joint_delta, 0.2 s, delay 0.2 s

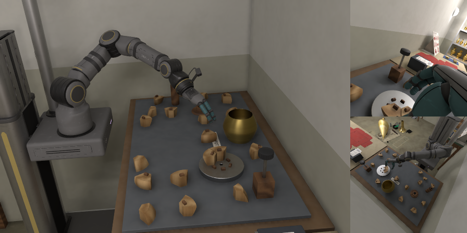R joints 128 -60 94 106 54 25 42, 565 -173 165, 46 -9 -88, 18 -96 20, 51, tips 12 7 105, 18 71 105, 3 71 105. Torso joints 460. Base. Camera 426 -1177 694, 2 89 -46, 100 -5 -5

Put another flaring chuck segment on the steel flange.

R415601505580493440393501t500500500i500500500m500500500 B500500500
